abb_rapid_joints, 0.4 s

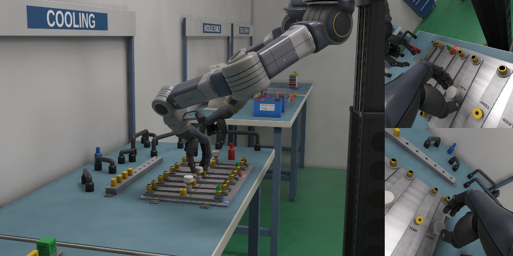R joints 45 62 -125 118 11 -87 108, 377 -132 76, 0 0 -100, 97 -26 0, 33, tips 11 24 124, 25 70 125, 6 74 126, -10 42 58, -22 41 53. L joints 33 65 -101 69 108 -75 -99, 423 95 55, 0 1 -100, 64 77 1, 33, tips 21 -25 124, 23 -73 126, 5 -71 125, -10 -42 58, -22 -41 53. Torso joints 671. Base. Camera 378 1584 440, 4 -98 -18, -100 -4 0
T_ROB_R: MoveAbsJ [44.7,61.7,-125.2,117.6,11.3,-86.6,107.7], vmax, fine, tool0;
T_ROB_R: g_MoveTo 33.3;
T_ROB_R: Set_thumb [11.4,23.8,123.7];
T_ROB_R: Set_index [25.2,70.2,125.2];
T_ROB_R: Set_middle [5.6,74.0,125.9];
T_ROB_R: Set_ring [-9.7,42.2,58.3];
T_ROB_R: Set_little [-22.0,40.9,53.1];
T_ROB_L: MoveAbsJ [32.9,65.4,-100.7,68.8,107.9,-74.7,-99.4], vmax, fine, tool0;
T_ROB_L: g_MoveTo 32.7;
T_ROB_L: Set_thumb [21.1,-24.8,124.3];
T_ROB_L: Set_index [22.9,-73.5,125.9];
T_ROB_L: Set_middle [4.7,-71.5,125.4];
T_ROB_L: Set_ring [-10.4,-41.6,58.5];
T_ROB_L: Set_little [-22.3,-40.6,52.9];
Set_torso [670.9];
Set_base [0.0,0.0,0.0];

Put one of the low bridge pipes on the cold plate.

T_ROB_R: MoveAbsJ [39.1,63.7,-110.1,104.4,21.9,-86.6,103.6], vmax, fine, tool0;
T_ROB_R: g_MoveTo 35.8;
T_ROB_R: Set_thumb [14.6,21.3,124.1];
T_ROB_R: Set_index [24.0,71.6,125.2];
T_ROB_R: Set_middle [6.5,71.9,125.2];
T_ROB_R: Set_ring [-9.7,40.6,64.5];
T_ROB_R: Set_little [-21.7,40.3,57.5];
T_ROB_L: MoveAbsJ [49.3,64.7,-107.6,87.5,96.5,-49.0,-58.4], vmax, fine, tool0;
T_ROB_L: g_MoveTo 35.2;
T_ROB_L: Set_thumb [15.2,-21.6,124.6];
T_ROB_L: Set_index [23.9,-73.0,125.9];
T_ROB_L: Set_middle [6.5,-71.9,125.4];
T_ROB_L: Set_ring [-10.4,-40.7,63.3];
T_ROB_L: Set_little [-21.7,-39.5,58.0];
Set_torso [671.8];
Set_base [0.0,0.3,0.0];
